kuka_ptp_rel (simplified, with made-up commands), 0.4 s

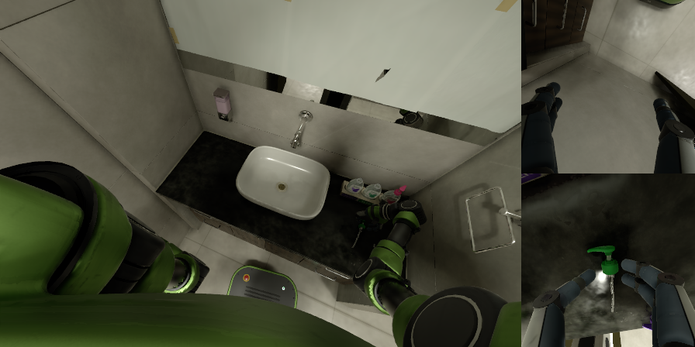R joints 32 15 67 38 -95 77, 487 -402 49, -6 2 -100, -33 -95 0, 36, tips 0 -26 145, 12 27 146, -12 26 146. L joints 73 -3 103 -35 -106 -66, 134 593 122, 7 19 -98, -98 -19 -10, 126, tips 0 75 145, 12 -74 147, -12 -74 146. Torso joints 814. Base. Camera 99 17 955, 51 13 -85, 24 -97 0

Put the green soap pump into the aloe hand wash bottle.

R: PTP_REL {A1 -0.10, A2 1.11, A3 -4.99, A4 -0.08, A5 3.13, A6 -2.32}
R: GRIP(35.9)
R: SET_thumb({thumb_x 0.0, thumb_y 1.1, thumb_z -0.4})
R: SET_index({index_x 0.0, index_y -2.1, index_z -0.5})
R: SET_middle({middle_x 0.0, middle_y -1.0, middle_z 0.6})
